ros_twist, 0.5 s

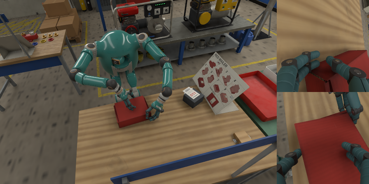R 589 0 911, 16 51 -84, 96 -27 1, 90, tips 0 -53 145, 12 48 147, -12 59 145. L 723 83 853, 27 -65 -71, -18 -75 63, 12, tips 0 15 145, 12 -14 146, -12 -14 147. Base. Camera 1319 -78 1812, -67 12 -73, 25 96 -8

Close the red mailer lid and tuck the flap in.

right_twist: {linear: {x: -0.005, y: 0.000, z: 0.006}, angular: {x: 0.00, y: 0.01, z: 0.00}}
right_gripper: {position: 0.087}
right_thumb: {thumb_x: 0.000, thumb_y: -0.008, thumb_z: 0.001}
right_index: {index_x: 0.000, index_y: 0.006, index_z: 0.000}
right_middle: {middle_x: 0.000, middle_y: 0.005, middle_z: -0.001}
left_twist: {linear: {x: 0.000, y: 0.000, z: 0.000}, angular: {x: 0.00, y: 0.00, z: 0.00}}
left_gripper: {position: 0.012}
left_thumb: {thumb_x: 0.000, thumb_y: 0.000, thumb_z: 0.000}
left_index: {index_x: 0.000, index_y: 0.000, index_z: 0.000}
left_middle: {middle_x: 0.000, middle_y: 0.000, middle_z: 0.000}
cmd_vel: {linear: {x: 0.000, y: 0.000}, angular: {z: 0.000}}
